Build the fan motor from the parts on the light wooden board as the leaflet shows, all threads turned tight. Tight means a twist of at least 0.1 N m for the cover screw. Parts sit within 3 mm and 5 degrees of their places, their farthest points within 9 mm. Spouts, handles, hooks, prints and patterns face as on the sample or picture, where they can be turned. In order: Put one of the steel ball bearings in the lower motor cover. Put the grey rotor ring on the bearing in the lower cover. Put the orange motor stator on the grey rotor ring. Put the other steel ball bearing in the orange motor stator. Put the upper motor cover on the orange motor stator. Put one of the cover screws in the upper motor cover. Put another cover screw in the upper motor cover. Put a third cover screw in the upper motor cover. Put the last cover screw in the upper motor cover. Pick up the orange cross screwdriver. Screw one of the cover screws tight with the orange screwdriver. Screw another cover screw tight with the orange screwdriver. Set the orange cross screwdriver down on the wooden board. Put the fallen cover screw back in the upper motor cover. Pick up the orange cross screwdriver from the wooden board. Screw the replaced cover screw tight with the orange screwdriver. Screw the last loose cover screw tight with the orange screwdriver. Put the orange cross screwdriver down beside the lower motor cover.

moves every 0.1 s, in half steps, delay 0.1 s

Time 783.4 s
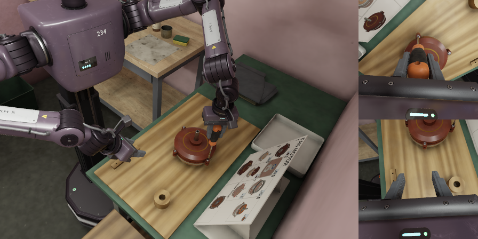C546 R474682385547574547571500429052e371602343 L541678400500600500400500507033e525585470

L502508504498606502500e502506496
L502508504498606502500e504508498
L498508502500606500500e499504494
L498508502500606500500e499506494
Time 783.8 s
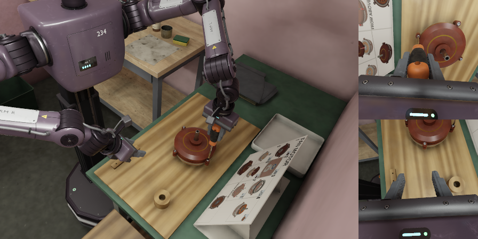C546 R474682385547574547571500429052e371602343 L541678400500600500435500576033e525585470

L498508502500606500500
L500508502500606502500
L500508502500582502500
L498508502500540500500
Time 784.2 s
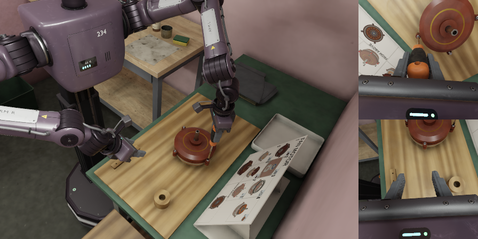C546 R474682385547574547571500429052e371602343 L542678400500600500501500600033e523582469

hold
hold
hold
L498500504
L500492504500494502500
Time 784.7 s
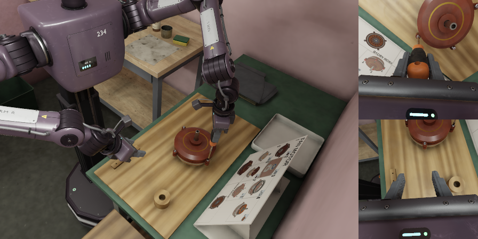C546 R474682385547574547571500429052e371602343 L542678400501600500506500600033e523582469

L500490504500458502500
L496494504500418500500
L495496505500400498500
L498498504500398500500
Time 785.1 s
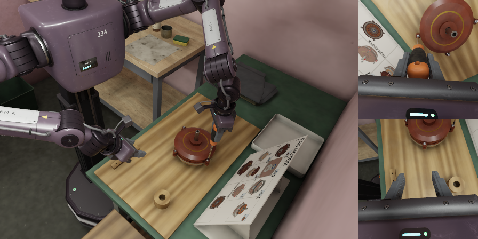C546 R475682385547574547571500429052e370602343 L542677400500600500464500593033e525585471

L498498502500398500500
L496500502500398500500
L498500502500398500500e506514499
L498498502500396500500e500502498
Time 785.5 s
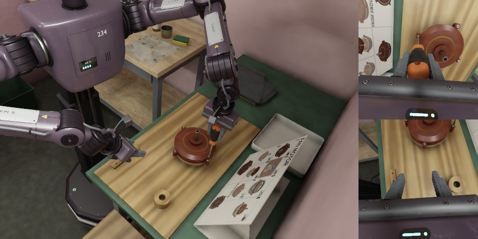C546 R475682385547574547571500429052e371602343 L541677400500600500408500540033e527589472

L492498503500398498500
L492498503500398498500e499504494
L496498502500398500500e497500492
L498498500500396500500e495498491
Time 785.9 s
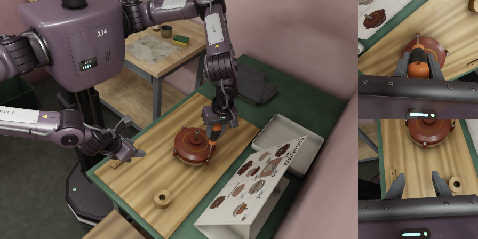C546 R475682385547574547571500429052e371602343 L541677400500600500407500463033e527589472

L496500500500396500500e497502490
L498498500500398500500e497502490
L498498500500398500500e499504492
L498498500500396500500e497502490
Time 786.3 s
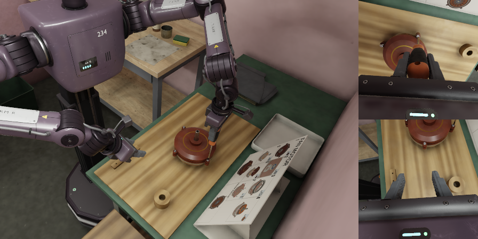C546 R475682385547574547571500429052e371602343 L541677400500600500461500408033e527589471

L500498502500396500500e497502492
L500498500500398500500e497502492
L500498500500398500500e499504492
L500500502500396500500e497502492
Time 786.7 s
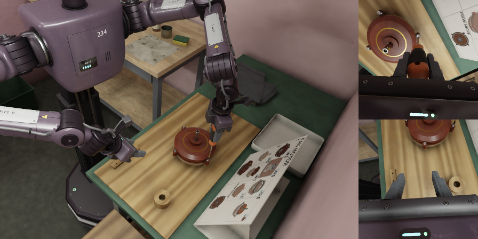C546 R475682385547574547571500429052e371602343 L541677399500600500529500404033e527589471

L500498502500396500500e497502492
L500498502500398500500e497502492
L500498504500398500500e499504492
L500500504500404500500e499504492
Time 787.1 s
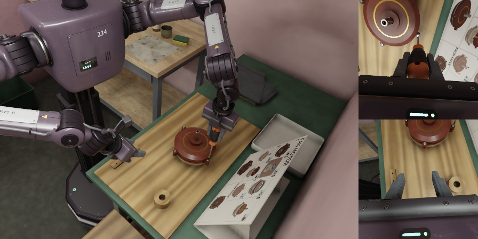C546 R475682385547574547571500429052e371602343 L541677399500600500593500462033e527589471

L500508502500440500500
L498516502500486500500
L498512502500540500500e495496491
L498510502500584500500e493492493
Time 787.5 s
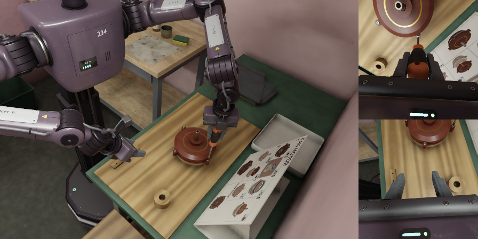C546 R474682385547574547571500429052e371602343 L541678399500600500600500492033e527589470

L496510502500602500500e493494493
L496510502500606500500e491488493
L496510502500606500500e491488495
L497510506498606500500e497498494
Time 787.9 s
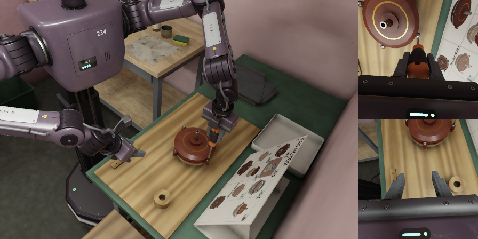C546 R474682385547574547571500429052e371602343 L541678399500600500567500426033e525586469

L497510506498606500500e504508500
L496510504500606500500e504508498
L500510504500606502500e504510498
L500510504500606502500
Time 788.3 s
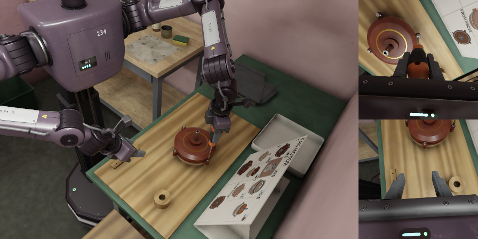C546 R474682385547574547571500429052e371602343 L540678400501600500494501400033e525586470

L499510506498606500500e502504500
L499510506498606500500e502506502
L499510506498606500500e504508500
L498510504500606500500e504510498
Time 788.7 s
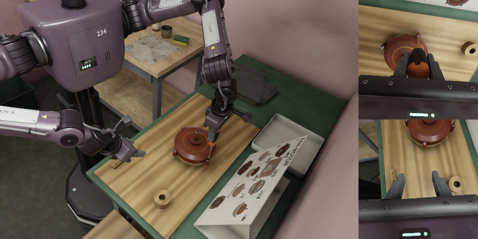C546 R474682385547574547571500429052e371602343 L541678400500600500432500427033e525585470

L502510504500606502500e504510498
L502510504500606502500e504510498
L501510506498606500500e502504498
L501510506498606500500e502506498
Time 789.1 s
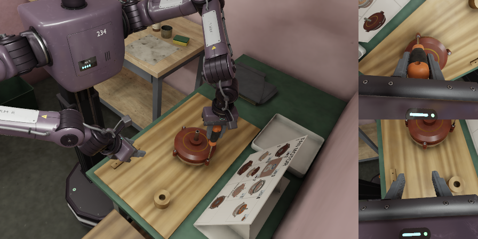C546 R474682385547574547571500429052e371602343 L541678400500600500400500507033e525585471

L500510502500606500500e499506494
L500510502500606500500e501508492
L502510502500606502500e501508494
L502510502500604502500
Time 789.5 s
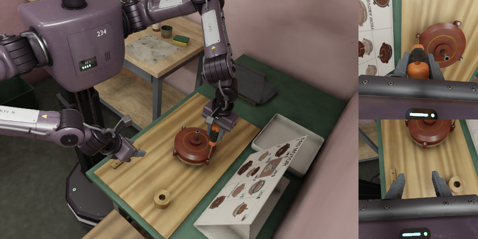C546 R474682385547574547571500429052e371602343 L541678400500600500435500576033e525585470

L498510502500604500500
L500510504498600500500
L498510502500562500500
L498510502500522500500
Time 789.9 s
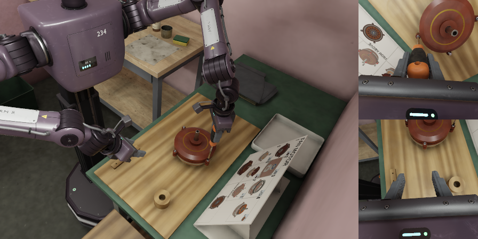C546 R474682385547574547571500429052e371602343 L542678400500600500496500600033e523582470

L498510502500506500500
hold
L498508504
L498500504
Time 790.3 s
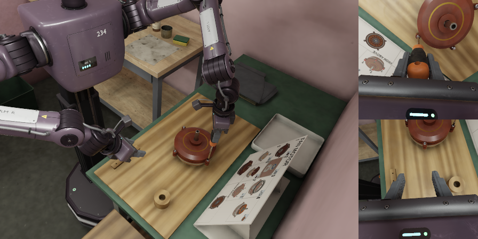C546 R474682385547574547571500429052e371602343 L542678400500600500505500600033e522582469

L498492502500494500500
L498490504500458500500
L497492506498418500500
L497498508498400500500
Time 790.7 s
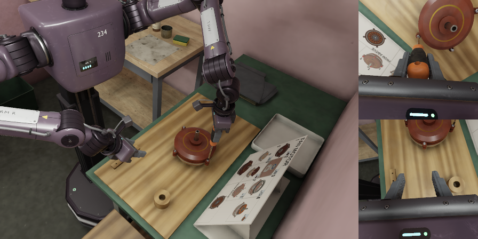C546 R475682385547574547571500429052e371602343 L542677400500600500483500598033e524583471

L496498504500398500500
L496498502500398500500
L496500502500396500500
L498500502500396500500
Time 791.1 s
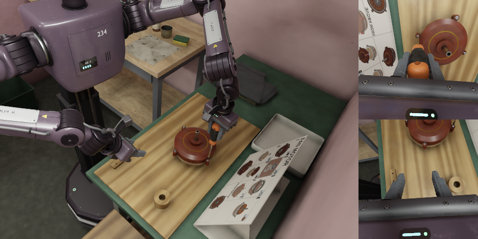C546 R475682385547574547571500429052e371602343 L541677400500600500418500557033e527588472

L496498502500398500500e501510492
L496498502500398500500e499504492
L496498500500396500500e497500492
L496498500500396500500e497500492
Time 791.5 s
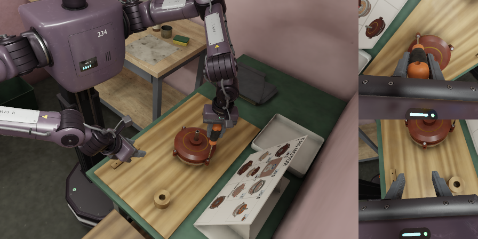C546 R475682385547574547571500429052e371602343 L541677400500600500402500481033e527589472

L498498500500396500500e497500492
L498500500500396500500e499504492
L498498500500398500500e497502490
L498498502500396500500e497502492
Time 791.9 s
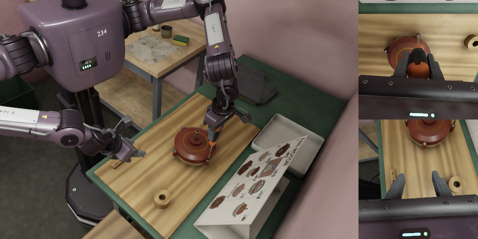C546 R475682385547574547571500429052e371602343 L541677400500600500445500417033e527589471

L498500502500404500500e499506492
L498508502500442500500
L498514502500486500500
L500510502500540500500
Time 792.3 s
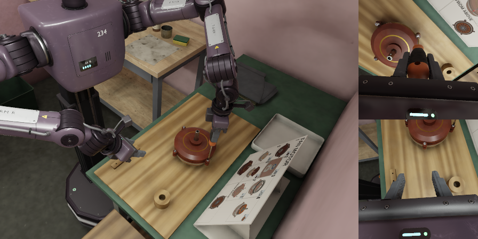C546 R474682385547574547571500429052e371602343 L541678400500600500497500400033e527590471

L498510502500584500500e491488491
L498510504500602500500e489482495
L498510504500606500500e489482493
L498508504500606500500e496494496
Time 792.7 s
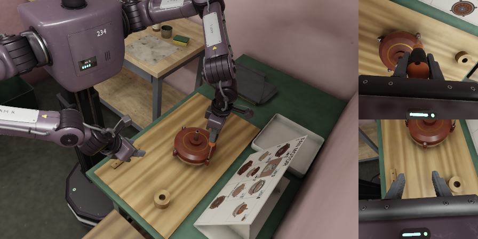C546 R474682385547574547571500429052e371602343 L540678400500600500449500414033e526587470

L501508506498606500500e498498496
L503508506498606502500e502504498
L502508502500606502500e502508496
L500508502500606500500e502508496
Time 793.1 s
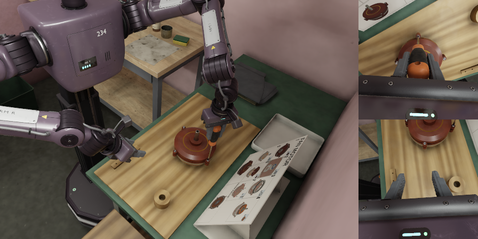C546 R474682385547574547571500429052e371602343 L541678400500600500401500486033e525585470

L500508504498606500500e504508500
L500508504498606500500e502506500
L500508504498606500500e499504494
L500508502500606500500e501508494
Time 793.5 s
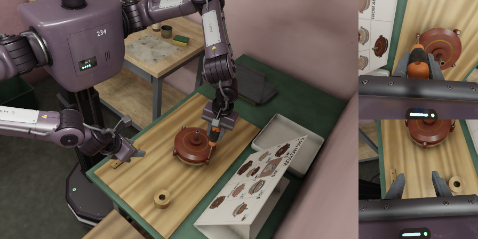C546 R474682385547574547571500429052e371602343 L541678400500600500421500561033e525585471

L502508502500606502500e499504492
L502508502500606502500
L498508502500600500500
L498508502500562500500
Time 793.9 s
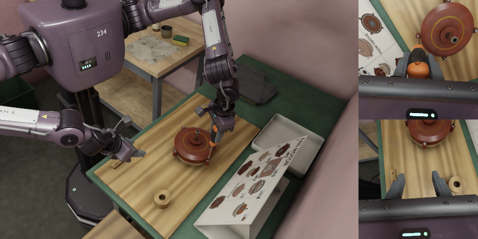C546 R474682385547574547571500429052e371602343 L542678400500600500488500599033e523583470

L498508502500522500500
hold
hold
L498500504
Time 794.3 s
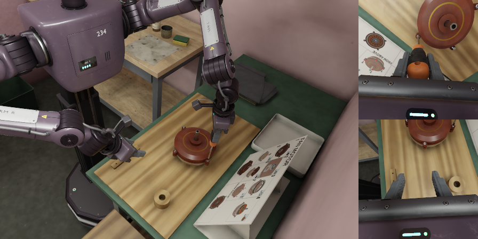C546 R474682385547574547571500429052e371602343 L542678400500600500505500600033e523582469

L499492506498494500500
L498490504500458500500
L496492504500418500500
L496498504500400500500
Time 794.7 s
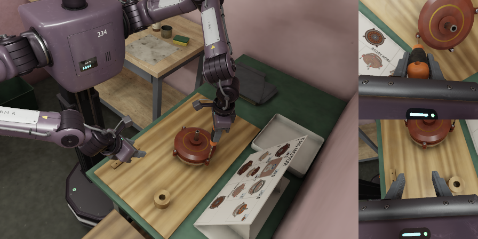C546 R475682385547574547571500429052e371602343 L542677400500600500482500598033e524584471

L496498504500398500500
L498498504500398500500
L498500502500396500500
L496500502500396500500
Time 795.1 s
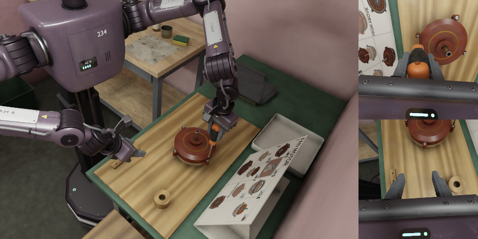C546 R475682385547574547571500429052e371602343 L541677400500600500418500557033e527589472

L496498504498398500500e502506498
L496498504498396500500
L496496502500396500500e497498490
L496500500502398500500
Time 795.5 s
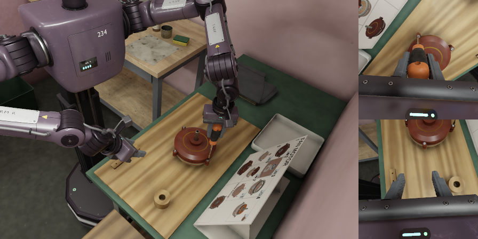C546 R475682385547574547571500429052e371602343 L541677401500600500402500481033e528590472

L498498500500398500500e495498489
L498500500500396500500
L498496500500396500500e497500490
L498498502500396500500
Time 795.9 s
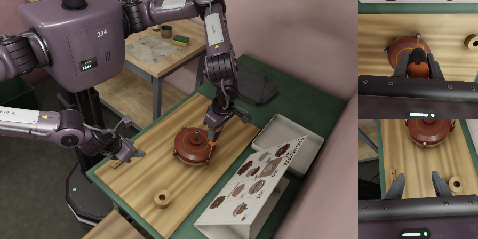C546 R475682385547574547571500429052e371602343 L541677400500600500437500423033e527590472

L496498500500404498500e495498491
L498510502500442500500
L498514502500488500500
L498512502500540500500e495496489
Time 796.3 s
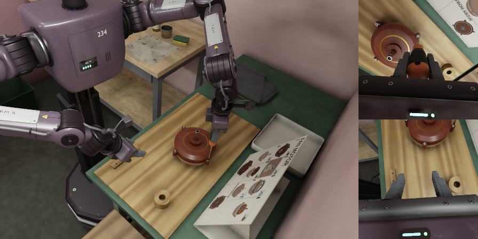C546 R474682385547574547571500429052e371602343 L541678400500600500497500400033e527590471

L498510504500580500500e493490491
L498510504500598500500e495494495
L498510504500596500500e493492495
L502510504500562502500
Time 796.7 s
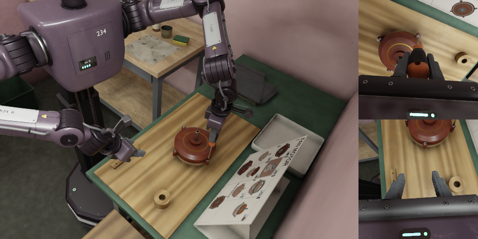C546 R474682385547574547571500429052e371602343 L540678400501600500443500418032e525586470

hold
hold
hold
L499508506498514500500
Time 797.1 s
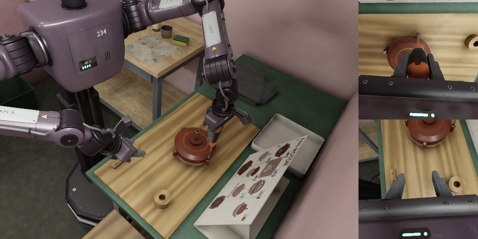C546 R474682385547574547571500429052e371602343 L541678400500600500429500429032e525586470

L499508506498538500500
L498508502500554500500
L500508502500558500500
L498508502500558500500
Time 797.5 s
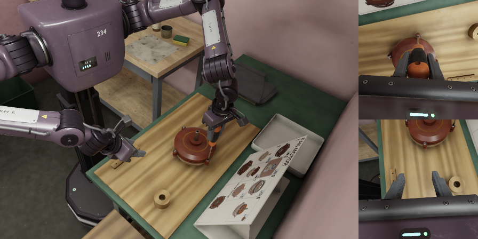C546 R474682385547574547571500429052e371602343 L541678400500600500412500452032e524584470

L498508502500560500500
L501508506498560500500
L499508506498560500500
L498508502500560500500
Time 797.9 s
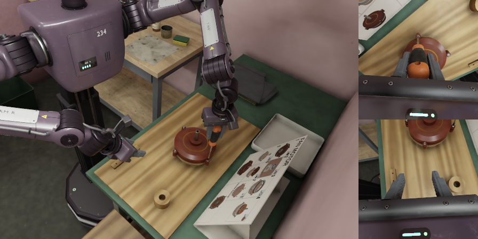C546 R474682385547574547571500429052e371602343 L541678400500600500400500493032e523582470

L500508502500560500500
L498510502500560500500
L500510502500562500500
L498510502500554500500
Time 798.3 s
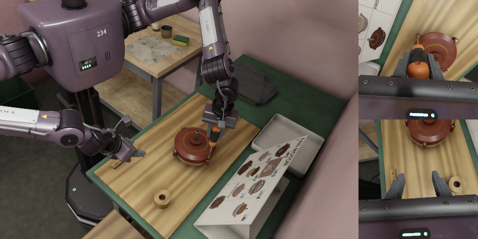C546 R474682385547574547571500429052e371602343 L541678400500600500406500535032e520579468

L499510506498538500500
L500500502500500500500
hold
hold
